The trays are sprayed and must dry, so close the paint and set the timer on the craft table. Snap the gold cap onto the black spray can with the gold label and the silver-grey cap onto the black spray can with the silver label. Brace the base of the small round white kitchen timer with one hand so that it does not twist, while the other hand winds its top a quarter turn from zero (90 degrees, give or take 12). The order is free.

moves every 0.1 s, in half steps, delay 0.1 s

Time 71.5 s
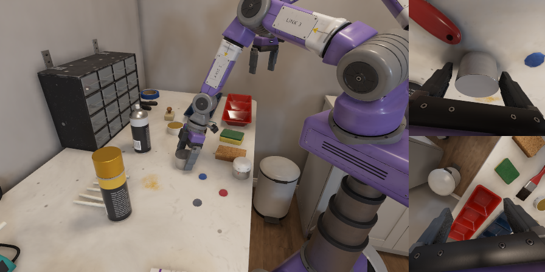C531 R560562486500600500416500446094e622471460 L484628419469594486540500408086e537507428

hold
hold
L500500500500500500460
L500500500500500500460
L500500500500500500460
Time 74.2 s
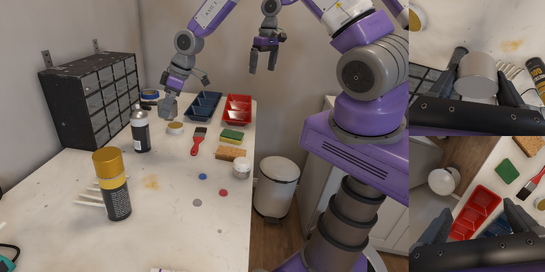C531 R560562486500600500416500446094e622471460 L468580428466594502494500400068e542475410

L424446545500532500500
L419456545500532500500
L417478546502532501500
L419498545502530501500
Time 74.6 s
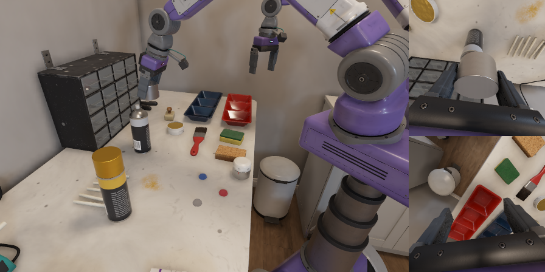C531 R560562486500600500416500446094e622471460 L451569437468594510470499405068e533479405

L442524533502524501500
L468540520502518501500
L488530508501510503500
L497510503
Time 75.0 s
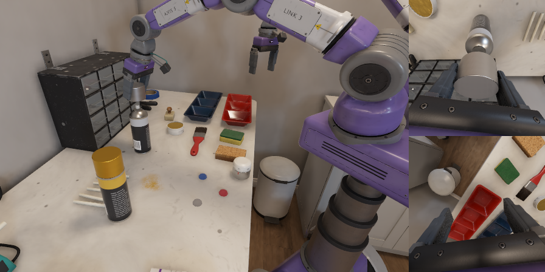C531 R560562486500600500416500446094e622471460 L440575443470594515455500411068e523495405

hold
hold
L500520500
L501538498
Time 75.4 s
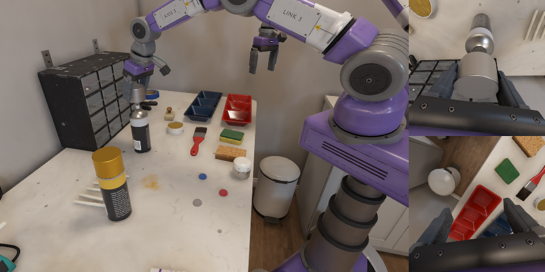C531 R560562486500600500416500446094e622471460 L440575443469594516454500411068e523496405

L501546498
L502542501
L502532501
L502524501
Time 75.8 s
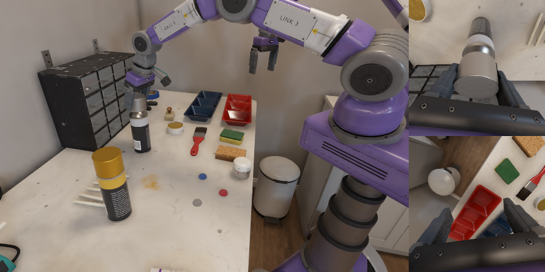C531 R560562486500600500416500446094e622471460 L440585443470594516454500411068e521500405

L500518500
L500514500
L500508500
hold
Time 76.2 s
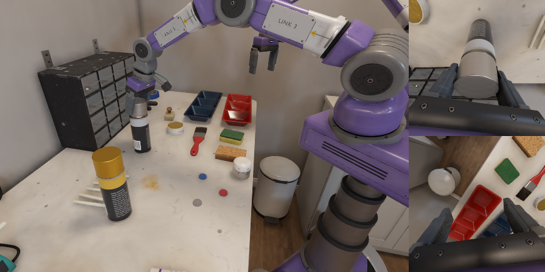C531 R560562486500600500416500446094e622471460 L441588443470594516454500411068e521502406

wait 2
L500506500
L500512500
L500514500
L501520498
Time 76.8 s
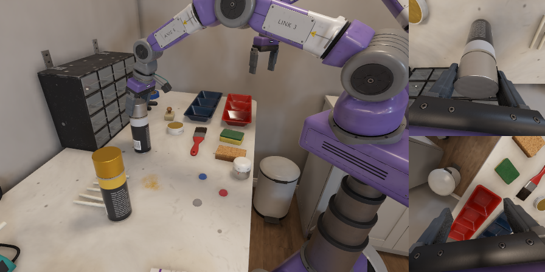C531 R560562486500600500416500446094e622471460 L440589443469594516454500411068e521503406

L500524500
L501530498
L503532499
L503534499
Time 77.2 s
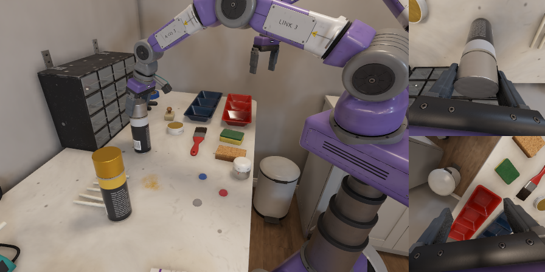C531 R561562486500600500416500446094e622471460 L440589443468593517454500411068e520503406

L504536500
hold
L503538497
hold
hold
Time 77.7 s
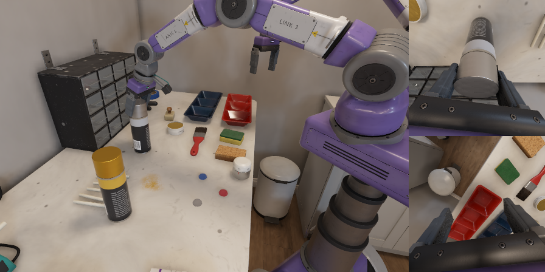C531 R561562486500600500416500446094e622471460 L440589443467593517454500411068e520503406

R489506491502486501500 L504528500496500494526
R481512477504470501500 L505518498
R478516469504460501500 L503512499498500495500
R480516468503456503500 L503506499
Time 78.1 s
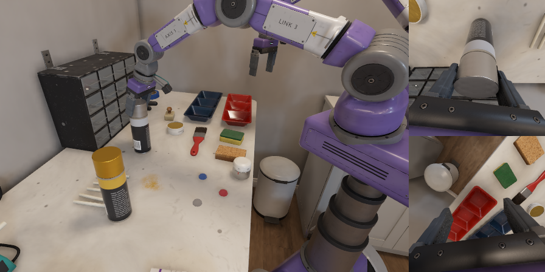C531 R558563483499600502425500434094e622471459 L441590443469594516454500411075e521503406

R483514467502454505500 L500492500
R483512467504454506500
R481514467504454506500 L500498500
R479514466502454505500 L498496499
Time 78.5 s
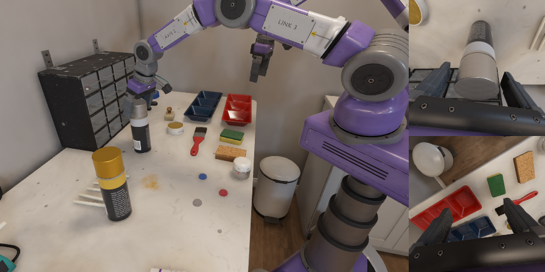C531 R554566476494600503453500412094e621471459 L441590443469594516454500411094e520503406

R481516467502454505500 L505476498
R482514465501452507500 L515452491502498501500
R484514465500452506500 L532446470506490500500
R481514467500454506500 L551456447513480501500
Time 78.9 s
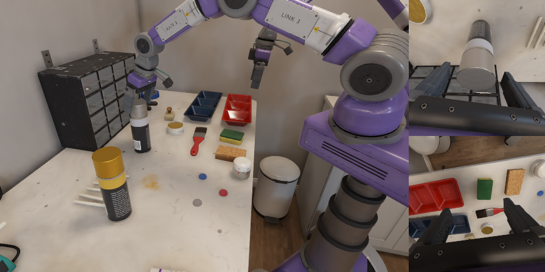C531 R550570468489599501487500401094e620472459 L443583441469594516456501410094e522498405

R480514464500454506500 L561478434521468502500
R483514463500454506500 L565502429530456501500
R483514463500454506500 L566520427536452497500
R482514465498456506500 L563528428536454495500
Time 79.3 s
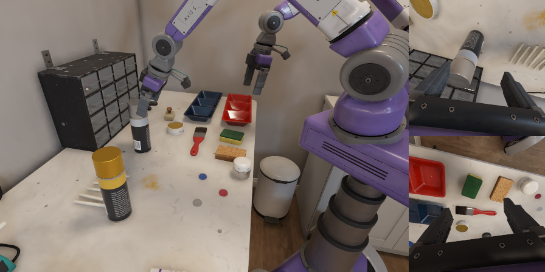C531 R546573460485599496523500403094e619475461 L456580427462589524481518403094e529478394

R484512470498460506500 L554526436533460494500
R486510475499466504500 L546520445528468494500
R488510476499470504500 L541518452528470494500e488512390
R488510476497468503500 L543518453529470492500e492518396
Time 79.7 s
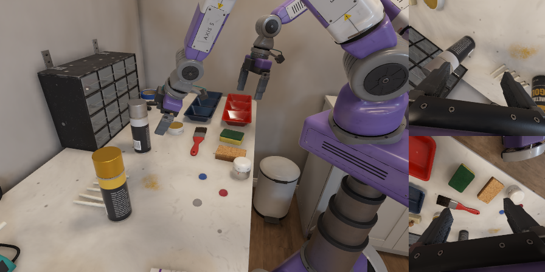C531 R543575453483598490550500414094e617479464 L468585413457584533510541409094e527474370

R486510475497468503500 L547520454532472491500e497524400
R487510473496466505500 L550522451534470490500e504528400
R487512467496460505500 L560526447540466486500e510536396
R484514464496456505500 L571528442544464481500e519548383
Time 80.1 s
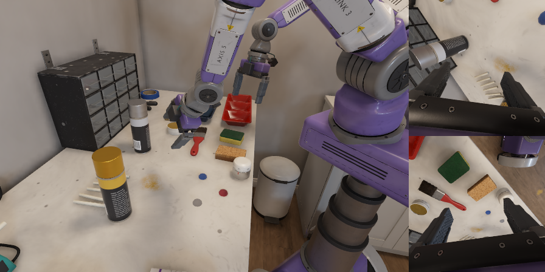C531 R540578448484597483571500430094e615483466 L479589403454578543533560427094e526479348

R483514463497454503500 L577530443548464478500e532564368
R484514464495454502500 L580528446548464476500e548580360
R486514464495454502500 L584528452550466473500
R487514467495456502500 L583528460546470471500
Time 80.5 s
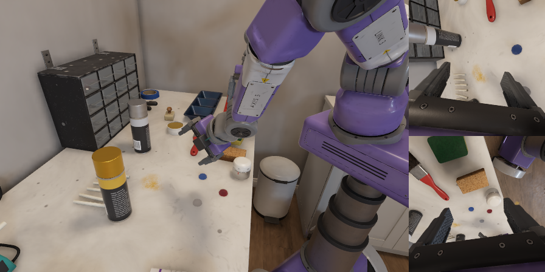C531 R536581439489596475591500459094e610491468 L496595391452568556560572464094e533491321

R490512470495462502500 L570524470538476474500
R492510477495470502500 L557518477532482479500e570554438
R493510480496472500500 L556518479530484480500e536520474
R490512477496468500500 L565522479532482474500e517506490
